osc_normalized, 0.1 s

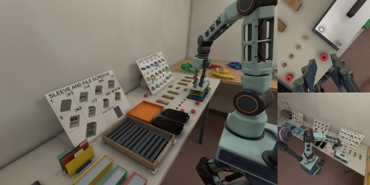R 312 -276 960, 2 -1 -100, -58 -81 0, 36. Base. Camera 81 680 1360, 55 -71 -44, -80 -59 -5

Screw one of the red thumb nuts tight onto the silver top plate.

[-0.028, 0.034, -0.114, -0.004, -0.003, 0.229, 0.48, 0.000, 0.000, 0.000]
